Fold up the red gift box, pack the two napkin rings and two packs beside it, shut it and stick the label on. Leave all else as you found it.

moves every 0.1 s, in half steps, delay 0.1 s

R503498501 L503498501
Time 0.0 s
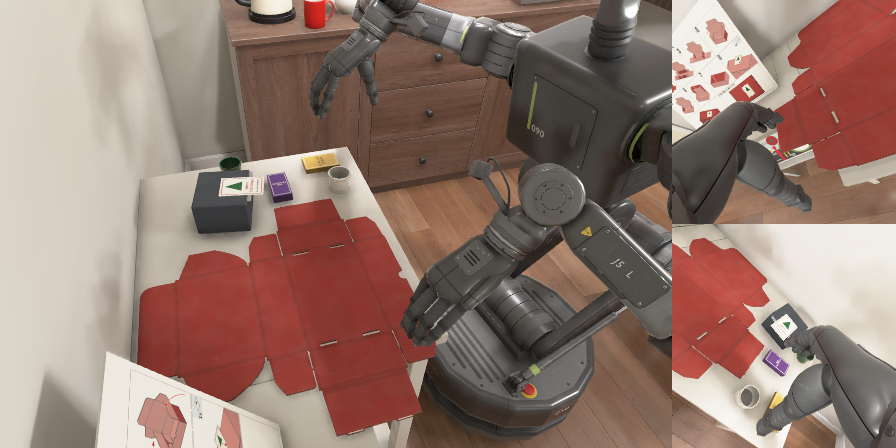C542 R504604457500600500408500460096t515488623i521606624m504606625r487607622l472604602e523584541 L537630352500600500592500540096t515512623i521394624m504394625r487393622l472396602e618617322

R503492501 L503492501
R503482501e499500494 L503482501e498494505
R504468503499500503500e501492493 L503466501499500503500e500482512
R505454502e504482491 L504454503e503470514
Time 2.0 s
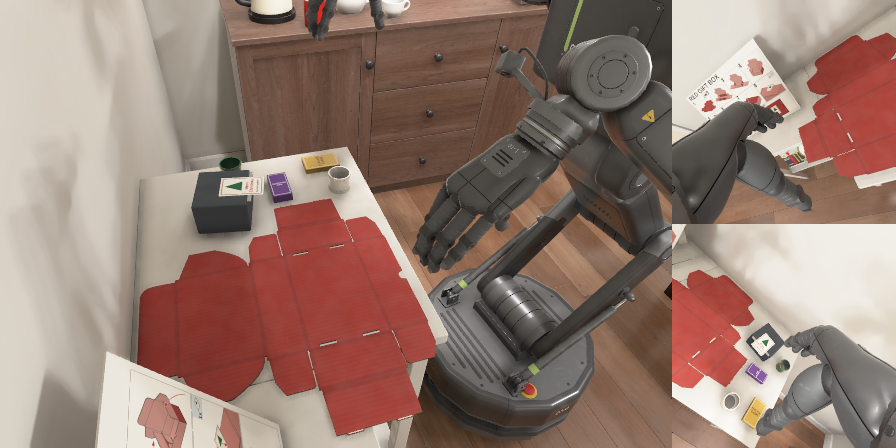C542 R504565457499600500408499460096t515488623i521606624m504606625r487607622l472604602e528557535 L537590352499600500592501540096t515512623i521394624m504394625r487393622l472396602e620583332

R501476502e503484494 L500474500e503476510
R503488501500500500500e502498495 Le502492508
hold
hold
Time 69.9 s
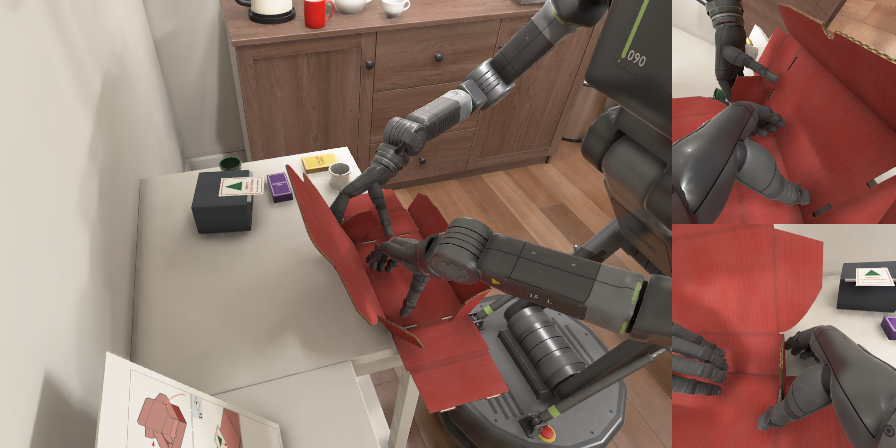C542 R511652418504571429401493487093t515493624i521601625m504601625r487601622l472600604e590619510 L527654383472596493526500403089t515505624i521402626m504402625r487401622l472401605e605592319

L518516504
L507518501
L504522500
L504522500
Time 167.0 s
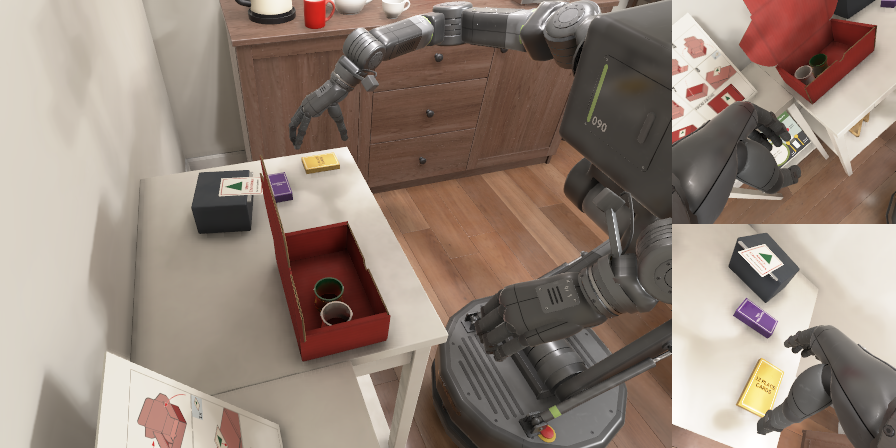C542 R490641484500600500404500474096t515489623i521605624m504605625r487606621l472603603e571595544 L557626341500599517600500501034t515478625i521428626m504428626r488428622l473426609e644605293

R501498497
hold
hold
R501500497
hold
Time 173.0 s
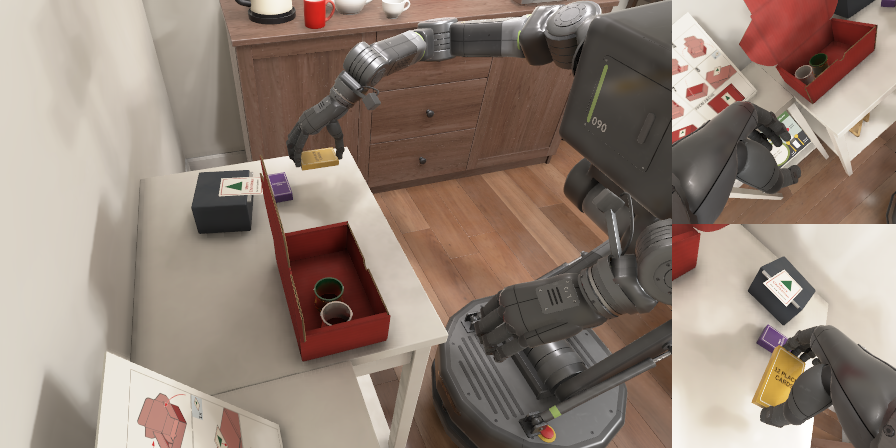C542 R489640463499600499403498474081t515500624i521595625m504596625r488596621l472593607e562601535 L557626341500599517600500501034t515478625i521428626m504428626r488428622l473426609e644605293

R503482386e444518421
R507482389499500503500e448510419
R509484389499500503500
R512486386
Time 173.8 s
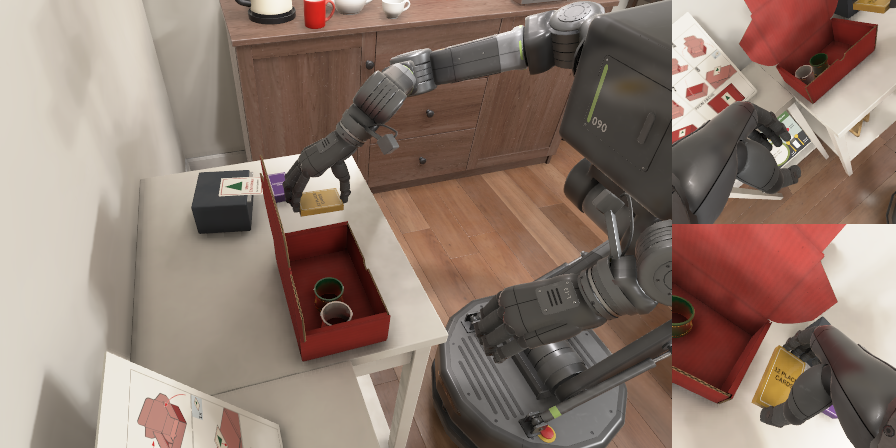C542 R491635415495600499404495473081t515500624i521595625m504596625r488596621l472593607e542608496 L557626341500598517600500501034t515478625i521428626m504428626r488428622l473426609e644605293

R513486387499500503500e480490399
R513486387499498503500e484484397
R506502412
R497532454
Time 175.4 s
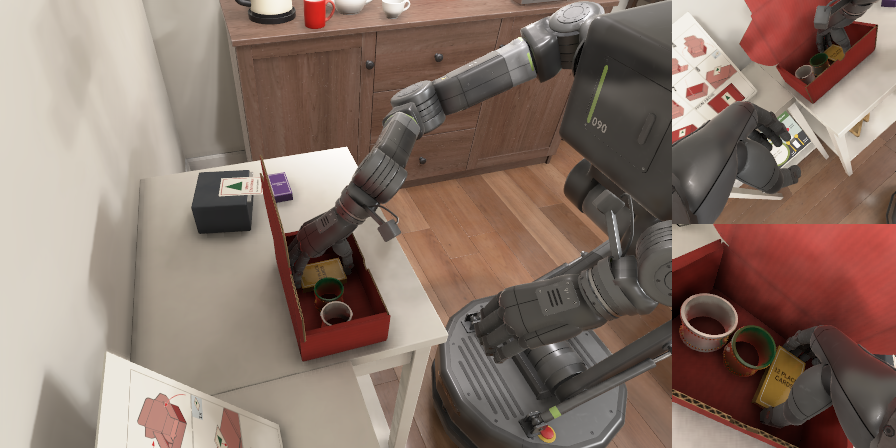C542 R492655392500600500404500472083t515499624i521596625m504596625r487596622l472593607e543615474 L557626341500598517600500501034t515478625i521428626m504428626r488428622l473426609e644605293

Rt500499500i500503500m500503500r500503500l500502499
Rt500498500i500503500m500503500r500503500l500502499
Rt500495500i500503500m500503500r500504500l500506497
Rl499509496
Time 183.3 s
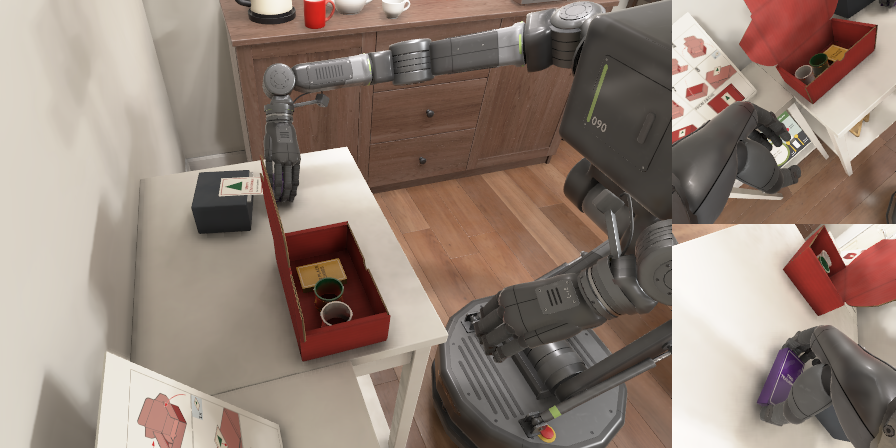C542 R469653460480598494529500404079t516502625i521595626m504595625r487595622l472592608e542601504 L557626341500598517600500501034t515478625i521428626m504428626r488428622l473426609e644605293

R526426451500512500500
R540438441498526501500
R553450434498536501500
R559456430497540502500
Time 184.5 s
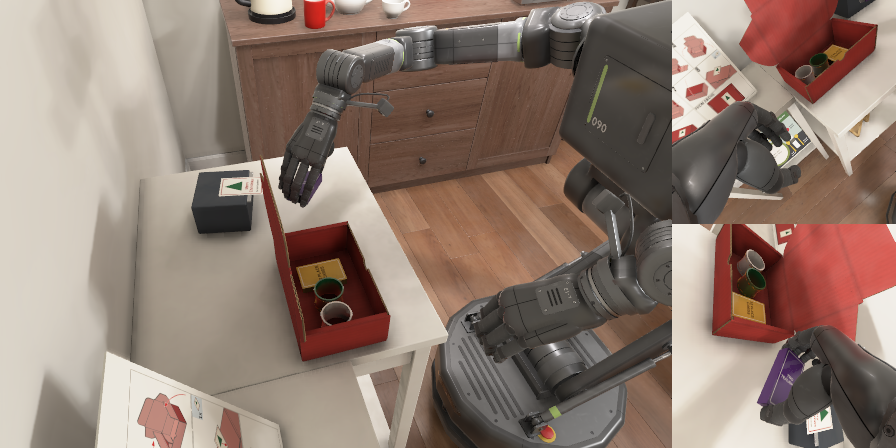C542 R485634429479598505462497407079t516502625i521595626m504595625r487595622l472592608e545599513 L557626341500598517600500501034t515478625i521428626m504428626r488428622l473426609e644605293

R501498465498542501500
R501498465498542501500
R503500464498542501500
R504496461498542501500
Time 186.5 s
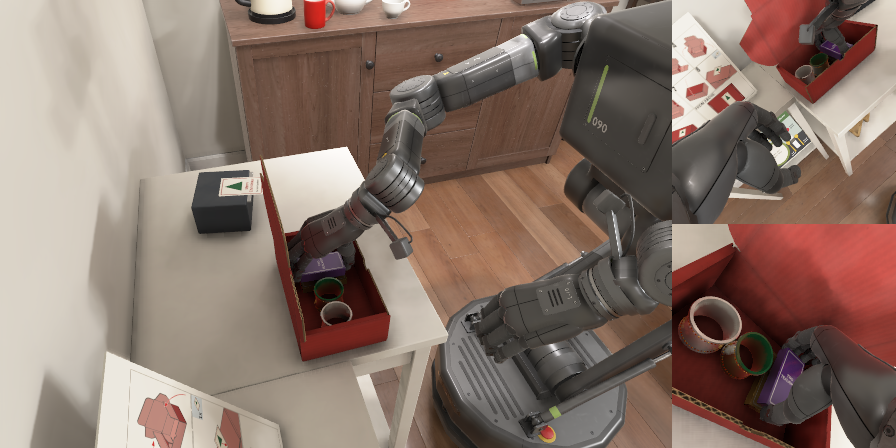C542 R492651391492598519404498473079t516502625i521595626m504595625r487595622l472592608e541608465 L557626341500598517600500501034t515478625i521428626m504428626r488428622l473426609e644605293

Rt500499500i500501500m500501500l500501500
Rt500499500i500501500m500502500r500502500l500502499
Rt500499501i500502500m500503500r500502500l500503499
Rt500498500r500503500l500504498
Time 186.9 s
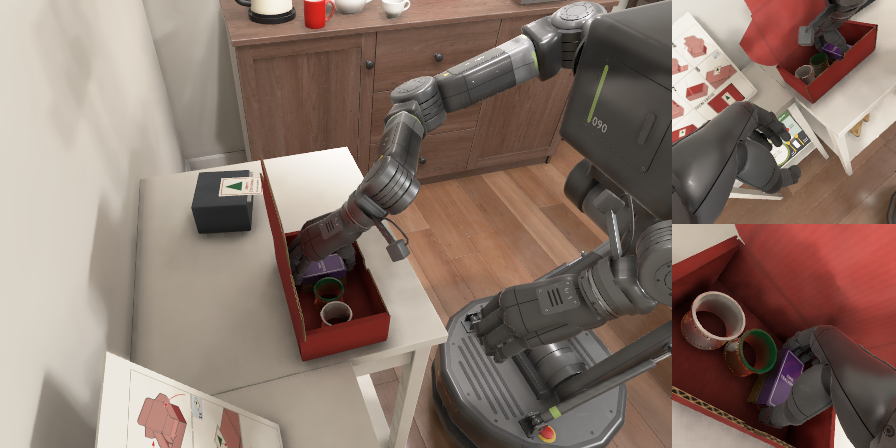C542 R492652391494598520404500473083t516499624i521597626m504597626r487596622l472592608e541608465 L557626341500598517600500501034t515478625i521428626m504428626r488428622l473426609e644605293

Rt500497500i500503500m500503500r500503500l499504498
Rt500498500
hold
R501498502
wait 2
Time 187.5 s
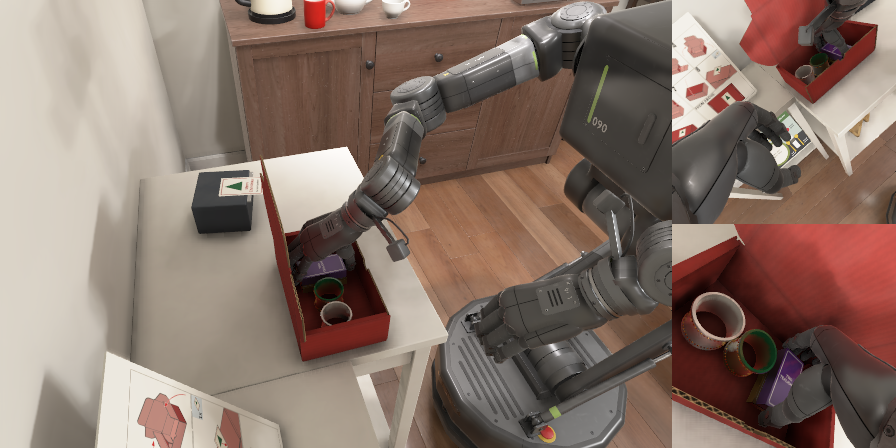C542 R492652391494598520404500473090t516496625i521601626m504600626r487600622l472593608e541608465 L557626341500598517600500501034t515478625i521428626m504428626r488428622l473426609e644605293

R501482502497500506500
R501464502495500512500
R502444503497500511500t500498500r500501500l499506497
R502432503499500507500i500499500l500507497e489470504
R506422503e487460501
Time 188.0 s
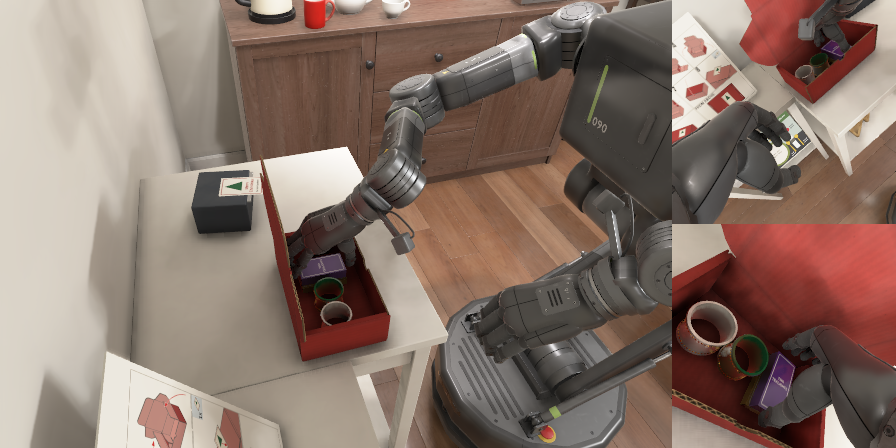C542 R492644391489598518404494473091t516495625i521601626m504601626r487600622l472595607e539605466 L557626341500598517600500501034t515478625i521428626m504428626r488428622l473426609e644605293

R512422505t499499500r501501500
R509444504
R505476504
hold
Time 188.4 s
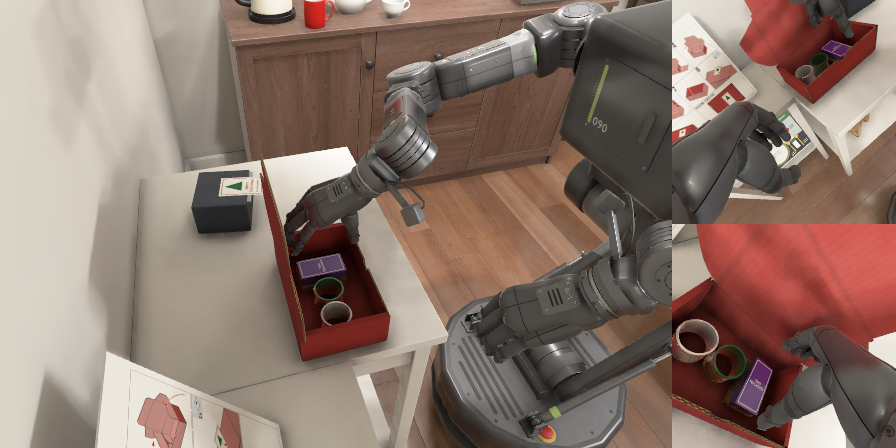C542 R493632391488597518404493473092t515493625i521600626m504601626r488601622l472600605e538600466 L557626341500598517600500501034t515478625i521428626m504428626r488428622l473426609e644605293

R501498502
hold
R500494512493502499500t500502500i500499500r500497500l500498501 L488496500504498500500
R495488532482504496500t500509502i499496501m500498500 L467492493511492503500
R491482549472504495500t500500499i500499500r500498500 L448490488516488505500
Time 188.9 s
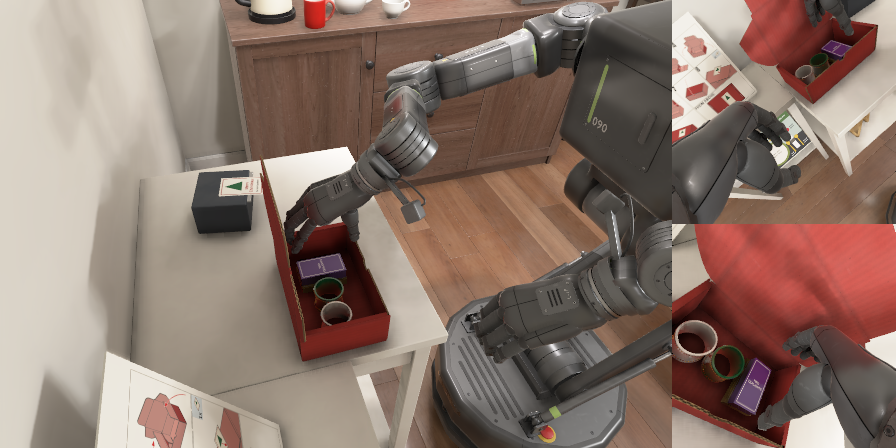C542 R493632392488598517404493473091t515494625i521600626m504601626r488600622l472600605e538600467 L556626341500598518600500501034t515478625i521428626m504428626r488428622l473426609e644605293

R488480557468504492500t500501499i500497499m500496499r500497500l500498501 L440490488519486505500
R489480554468506492500m500496500r500495500l500497502 L440490488522486506500
R489482554471506493500t500503500i500497500m500495500r500495500l500496502 L442490487520486507500
R489480554471506493500t500505500i500495500m500495500r500495500 L441490485520486507500
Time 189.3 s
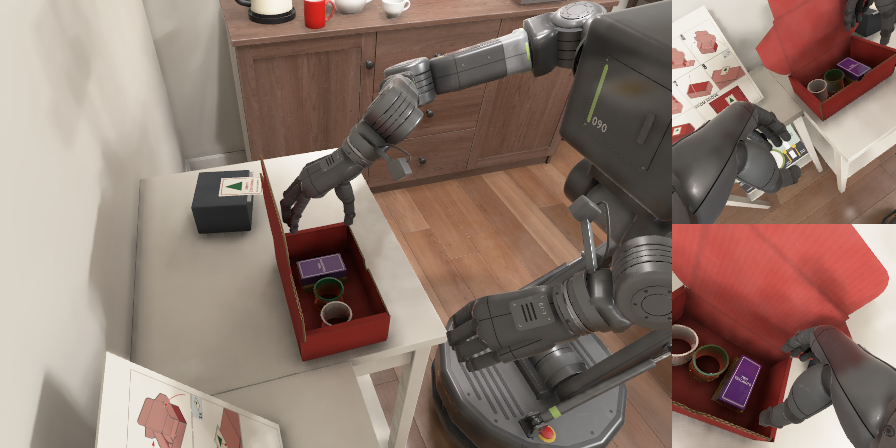C542 R491628402493600496403492479083t515498624i521595625m504596625r488595622l472596607e539605485 L543624338494594532599503511034t515478625i521428626m504428626r488428622l473426609e636611296

R489480554469504494500t500505500i500495500m500495500r500496500l500498501e515510572 L441492485519486505500
R491482553469504494500t500504500i500496500m500495500r500495500l500496501 L440490488519486505500
R489482554469506494500t500504500i500496500m500495500l500496502 L440492488519486505500
R491482553471506493500t500504500i500495500m500495500r500495500l500496501 L440490488520488507500
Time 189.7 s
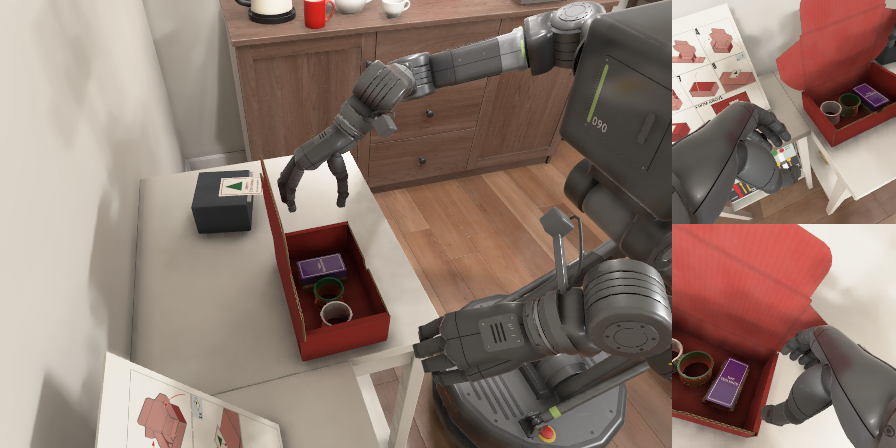C542 R489625411497597476402492483072t515503625i521590626m504589625r488589622l472591608e543608499 L531623336487589544598504521034t515478625i521428626m504428626r488428622l473426609e629615299

R489482554469506494500t500504500i500496500m500496500l500496501 L441492485520486507500
R487484551469506494500t500504500i500495500m500495500r500495500l500495500 L442490487519486505500
R480486546468504492500t500504500i500496500 L442490487519486505500
R468486536468504492500t500504500i500495500m500495500r500495500l500496500 L440490488519486505500
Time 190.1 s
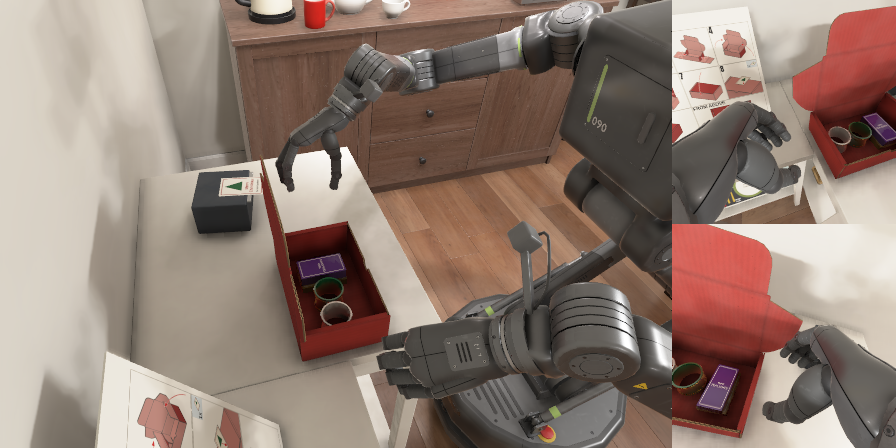C542 R486622420499590456401493489061t515508625i521584626m504583625r488584622l473585609e548610510 L519621333479582554595504530034t515478625i521428626m504428626r488428622l473426609e621618303

R455490525469506494500t500504500l500497500 L439492486520486507500
R449492515471506493500t500504500i500495500m500495500r500495500l500495500 L442492487520486507500
R445492512471506493500t500504500 L442492487520486507500
R445492512469506494500t500504500i500495500m500495500r500495500l500495500 L444492486519486505500
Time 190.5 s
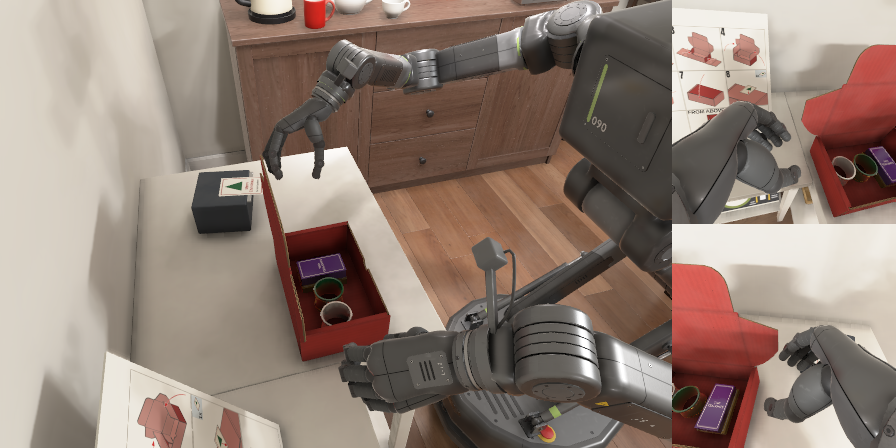C542 R479620424501580440400496493052t515512625i521579626m504579625r488579622l473581609e550612511 L508620331472573562592503538034t515478625i521428626m504428626r488428622l473426609e615619306

R444492515469506494500t500504500l500497500 L442492487519486505500
R444492515469506494500t500504500i500495500m500495500r500495500l500495500 L442490487519486505500
R444492515469506494500t500505500l500497500 L440490488520486507500
R457494510475506496500t500505500 L455492489516488505500
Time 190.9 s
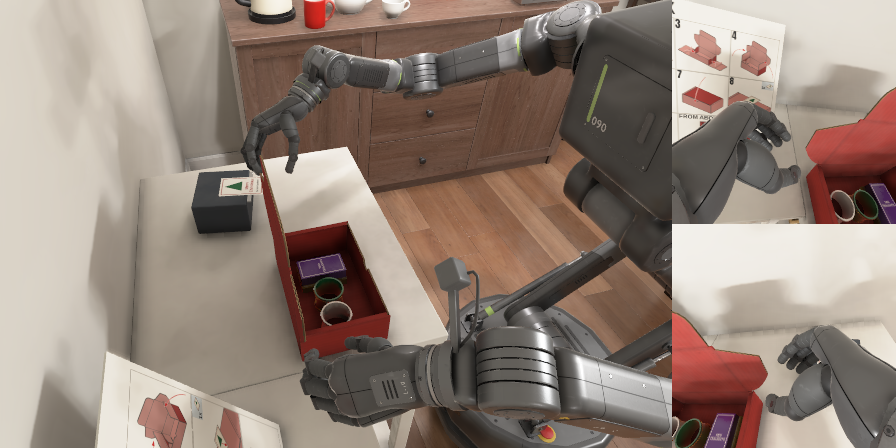C542 R466618426502564423400500497040t515518625i521573626m504573625r488573622l473575609e549614508 L494618328463562569588500547034t515478625i521428626m504428626r488428622l473426609e605620312

R478496505i500497500 L476496495
Rt501510498i500494499m500497499
Rt500501500i500501500m501500500
Ri500502500m500501500
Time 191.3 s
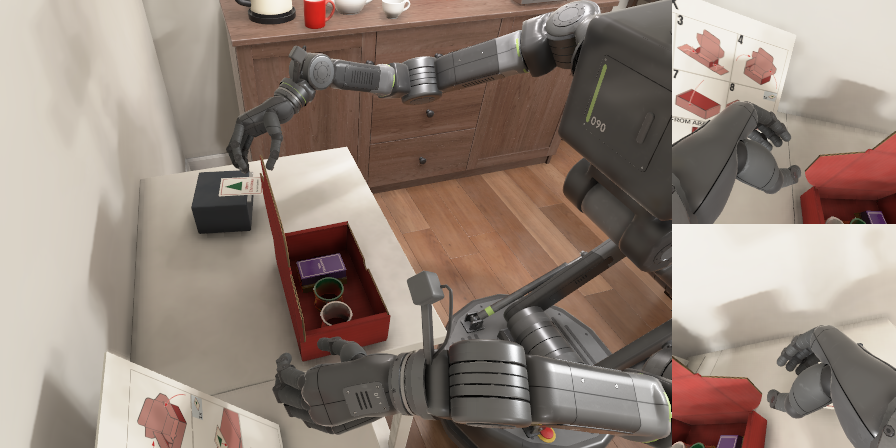C542 R461617427502557418400502499031t515524624i521569625m504571625r488572622l473574609e549615507 L489617327459558571586498551034t515478625i521428626m504428626r488428622l473426609e603619314

hold
Ri500501500
R502498499 L503498501
R503498498
hold
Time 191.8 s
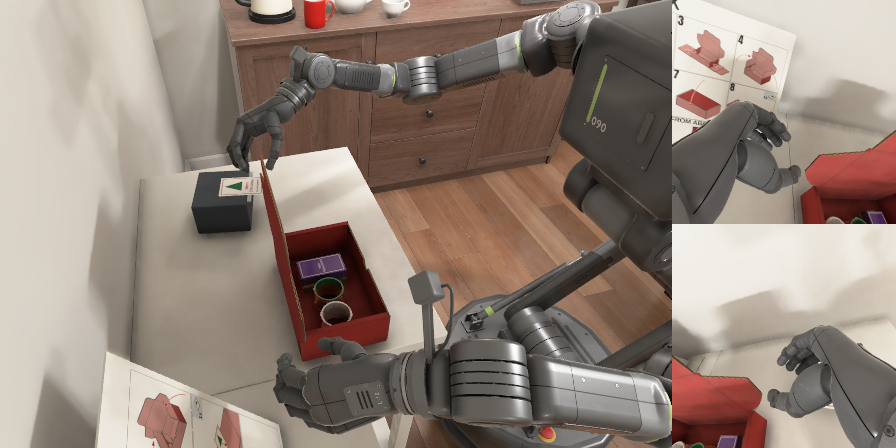C542 R461617427502558418400501499034t515523625i521571625m504571625r488572622l473574609e549615507 L489617327459558571586498551034t515478625i521428626m504428626r488428622l473426609e603619314

hold
hold
R508496477t500502500i500499500r499498500l500498500e493496492 L498498524t500497499i500503499m500502499r500502500l500503500
R513496454t501509498i500496499m500498499r499496500l500496500 L492498548t500491498i500506499m500504499r500504500l500505500
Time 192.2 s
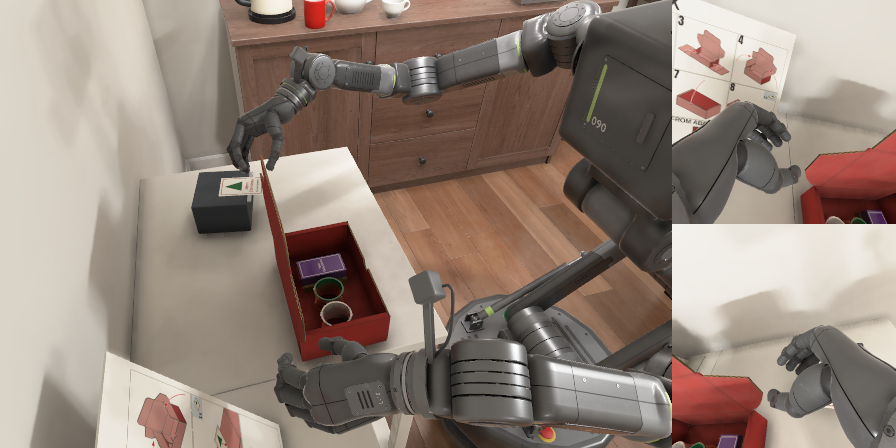C542 R462617427501558418400501499034t515523625i521571625m504571625r488572622l473574609e549615507 L489617327459558571586498551034t515478625i521429626m504428626r488428622l473426609e603619314

R516496443t500504500i500496500m500496500l500496500 L489498559t500499500i500502500m500502500
R517498452t500508498i500496499m500498500r500496500l500496500 L491496549t500491498i500505499m500503499r500504500l500504500
R514498460t499498501i500500501m500500501l500498500 L491496542t500502501i500501500m500502500l499502500
R513498465t500498500i500500501m500499500l500498500 L492496534t500499500m500501500l499502500
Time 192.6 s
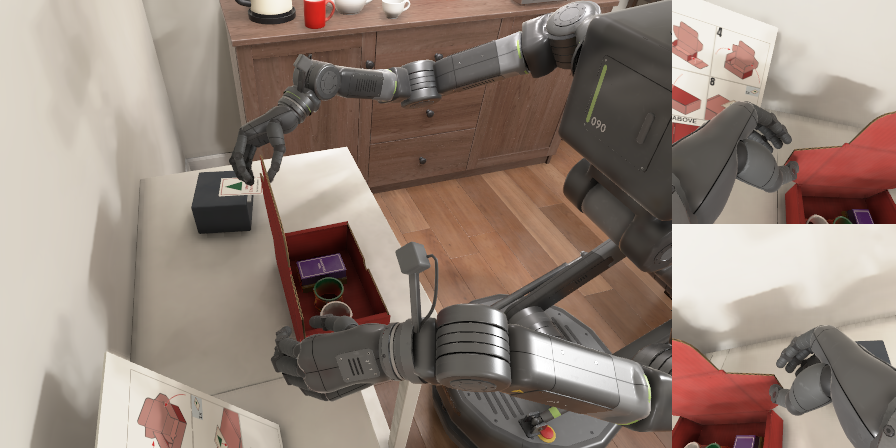C542 R464617416502558418400501499023t515530623i521567625m504569625r487567622l473569609e547615503 L487617337459558571586498551022t515470623i521434625m504432625r488433622l473431609e601621317

R507496480t501511497i500494499m500496499 L496496521t501488497i500507499m500504499l500501500
Rt500500501i500497500m500498500 Lt500500501i500500501m500502500
R503498501t500502500i500496499m500499500 Lt500495499i500502500m500502500
Rt501510497i500492498m500496499r500495500l500495500 Lt501487496i500507498m500505499r500506500l500505500
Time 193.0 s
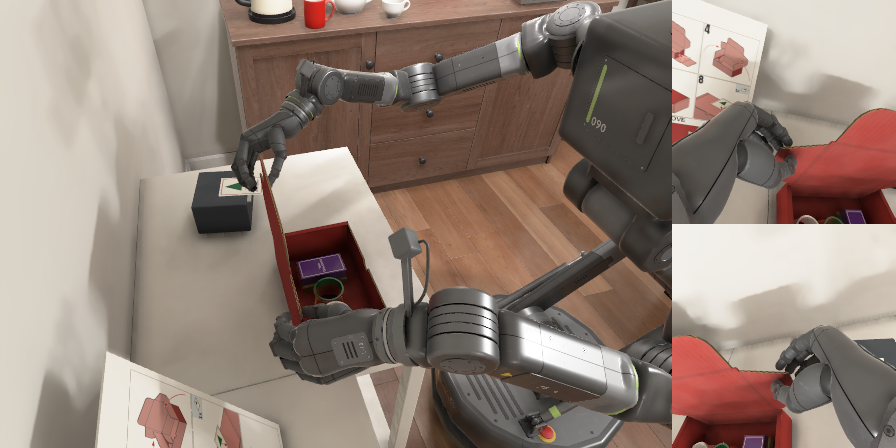C542 R465617413501558418400501499018t515532624i521564625m504566625r487566622l473568609e547616500 L486617341459558571586498551016t516467623i521437625m504435625r488434622l473433609e599622318

Rt503524490i499486495m500492497r500494500l500494500 Lt500499501i500504500m500504500
Rt499496502i500502501m500499501r500498500l500499500 Lt499508502i500502501m500503501r500506500l500505500
Rt499487504m500498502r500496500l500496500 Li500501501m500503501r500506500l500505500
Ri501506502r500495500l500495500 Li500504500m500504500r500506500l500505500
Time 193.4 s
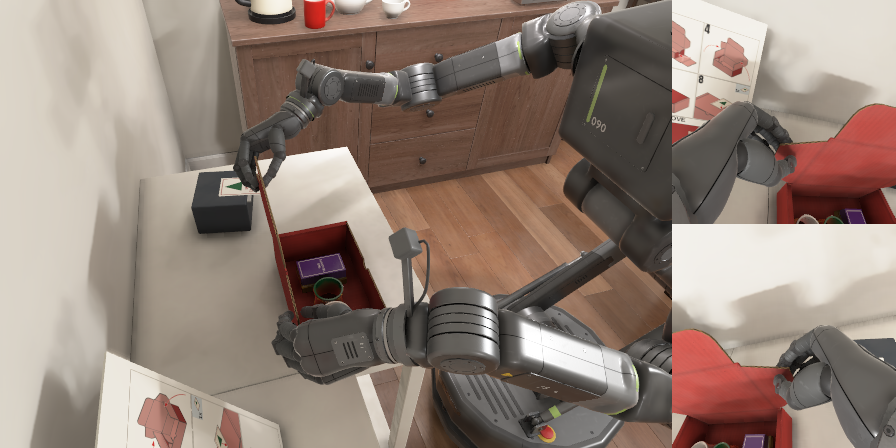C542 R465617413501558418400501499012t515535623i521561625m504563625r487561622l472563609e547616500 L486617341459558571586498551013t515468624i521441625m504440625r488442622l473439609e599622318

Rm500495500r500495500 Li500504500m500505500r500506499l500505500
Rm500495500r500494500l500495500 Li500504500m500505500r500505499l500505500
Rm500495500r500494500l500495500 Li500504500m500505500r500500499l500505500
Rm500495500l500495500 Li500505500m500505500r500499500
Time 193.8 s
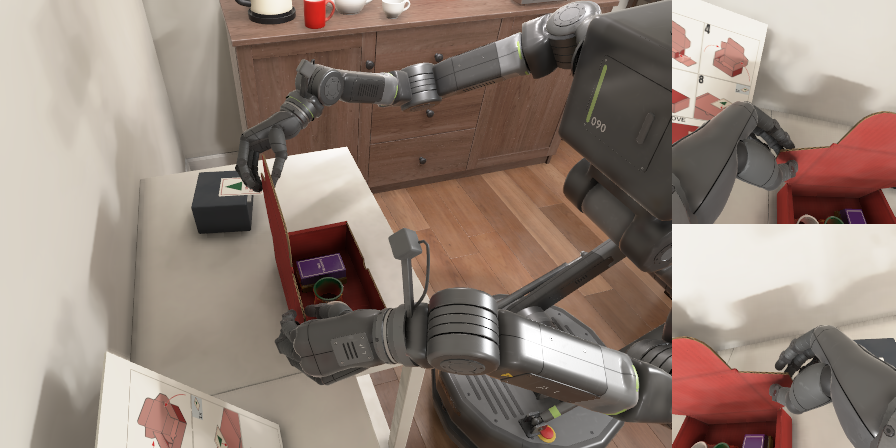C542 R465617413501558418400501499016t515530624i521563625m504557625r487554622l472557609e547616500 L486617341459558571586498551010t515470624i521446625m504445625r487447622l473445609e599622318

Rm500495500 Lt501489498i500505498m500502499r500501500
Rt500508498i500496499m500498499r500502500l500501500 Lt503474492i499512495m500505497r500502499
Rt502523493i499489497m500496497r500501500 Lt500499500i500500501m500501500r500502500
Rt504534485i499482493m501493495r501500499 Lt501492498i500504499m500503499r501502499l500504500
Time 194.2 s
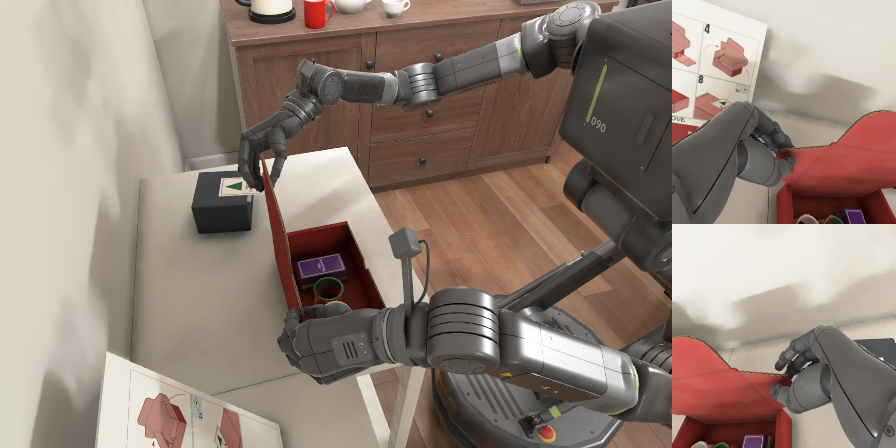C542 R465617413501558418400501499008t515534623i521561625m504552625r487553622l472554609e547616500 L486617341459558571586498551000t515464623i521451624m504448625r487446621l473447609e599622318

Rt504531485i499485494m501491496r501495498 Lt502479491i499513493m501507496r501504499
Ri499489496m501488494r502491496l500499500 Lt504468484i498519489m501510495r501504498
Rm500487494l500498500
Rt503528486i500488495m500487494l500497500 Lt504468484i496520490m500510495
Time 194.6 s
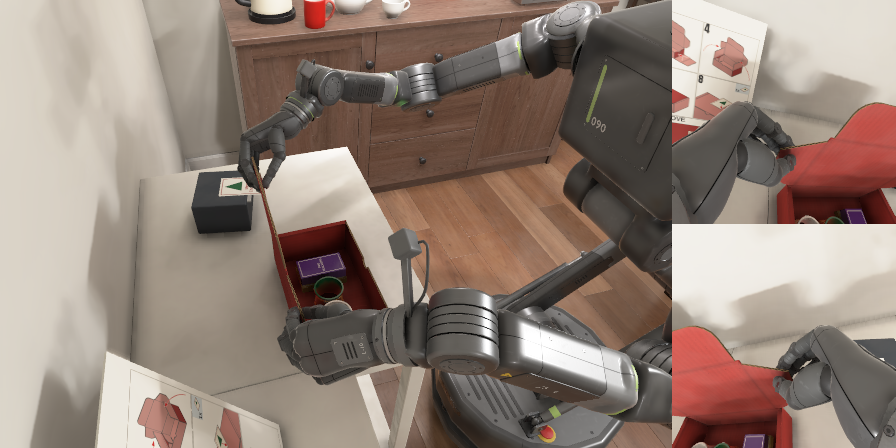C542 R465617413502558418400501499000t516540622i520552623m504552625r488553622l472554609e547616500 L486617341459558571586498551000t516462623i521451625m505450624r488449621l473451609e599622318

Rt503529485m501487494 Lt504469485
Rr500495498 Li497521489
Lm501511495
hold
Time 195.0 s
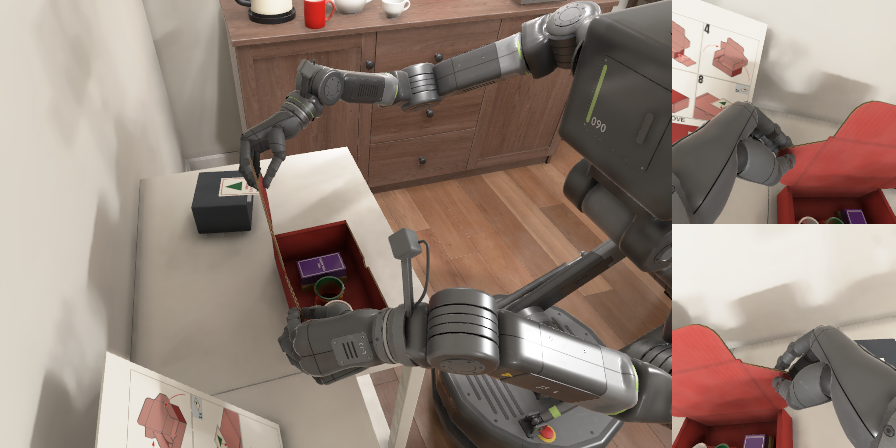C542 R465617413501558418400501499000t516540622i522552623m501551625r487552621l472552609e547616500 L486617341459558571586499551000t516462623i522451625m505450625r488449621l473451609e599622318

hold
R502496503
L504496500
Rt503530485m504487493r501495498
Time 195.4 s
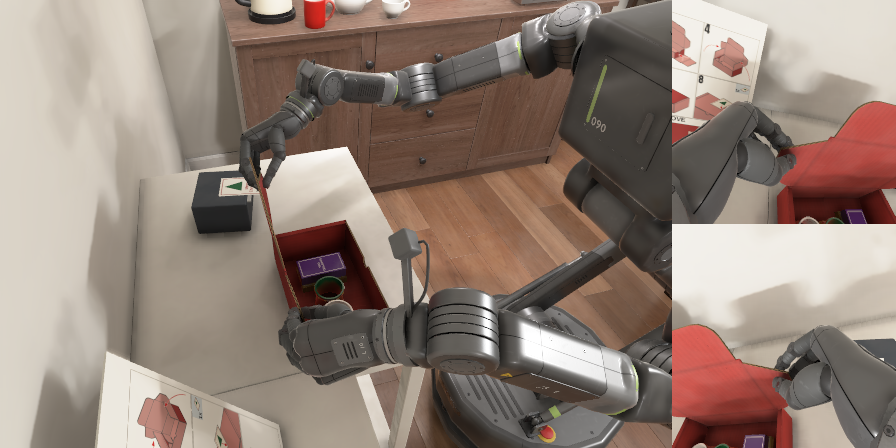C542 R465617413502558418400501499000t516539622i522552623m502551625r487552622l472552609e547616500 L486617341459558571586498551000t516462623i522451625m508450625r488449621l473451609e599622318

hold
L502496499
Lm497511493
R509498504500508500500 L507496501501492502500
R521498504500520500500 L519496505499478503500
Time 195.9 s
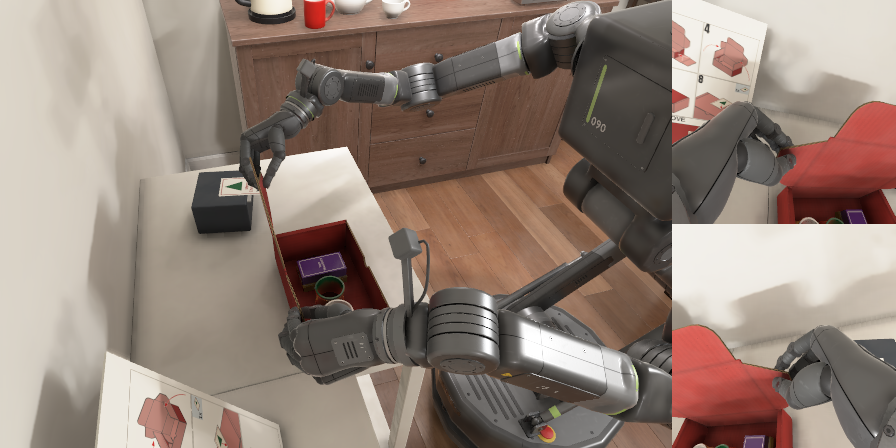C542 R465617413501558418400501499000t516539623i522552623m501551625r487552622l472552609e547616500 L486617341459558571586498551000t516462623i522451625m504450625r488449621l473451609e600622318

R532498505501532502500i498488494m504486492 L529498511499468503500i497521489m502509495
R539498504501536502500 L532498516498464501500
R538500499498536501500 L530498520500464500500
R537500493497536499500 L526498527500464500500
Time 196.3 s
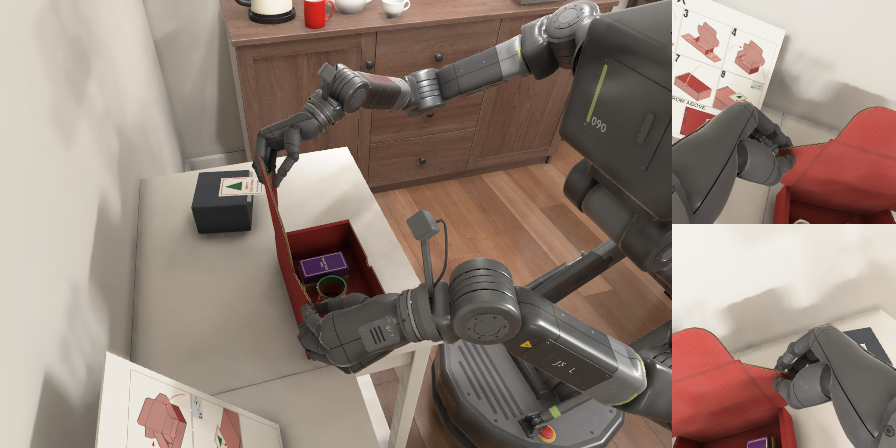C542 R471617414481558420403499522000t516539623i522552623m503551625r487552622l472552609e552622502 L491617343443558558571500570000t515462623i521451625m504449625r488448621l473451609e605629320

R536500487499536498500e509528467 L524498530501464502500m501511494e500528532
R536500482499538498500e505524456 L520500537503464501500
R533500477499536498500 L515500540502464499500
R532500471499536498500 L511500544502464499500t505470485i498522488m497512493r500503499
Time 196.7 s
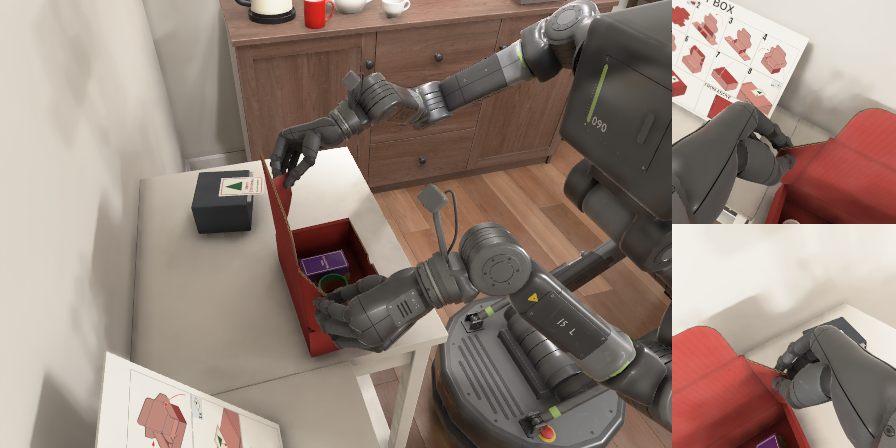C542 R476617413464557426410499544000t517540623i522552623m503550624r488549621l472552609e553627498 L495617346431557544554501584000t515462623i521451625m509450625r488449621l473451609e605633325

R527500467499536498500i498486494r500499500 L505498545500464500500
R525500463500534500500t501530484m502488493r500499499 L501500547500466500500
R523500460500532500500 L497500548502468499500m503507496e460502556
R522500453499530498500 L492502548502470499500e457488542
